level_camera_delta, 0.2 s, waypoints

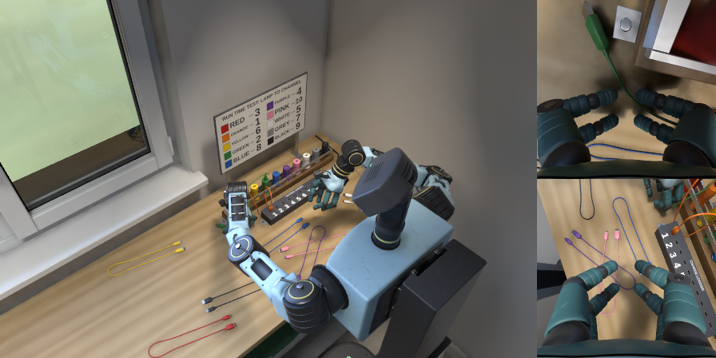R 150 1129 1026, -47 87 -18, -34 0 94, 21, tips 18 -19 131, 19 19 131, -19 18 131, -19 -19 131. L -123 1296 1033, -1 100 -1, 61 1 79, 18, tips 19 17 109, 19 -17 109, -19 -17 109, -19 17 109. Base. Camera 1294, -1 70 71, 100 2 0

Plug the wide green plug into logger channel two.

R499500500500500500501t500500500i500500500m500501500 L501510501500500500499t500499500i500501500m500500500r500500500 B500500500
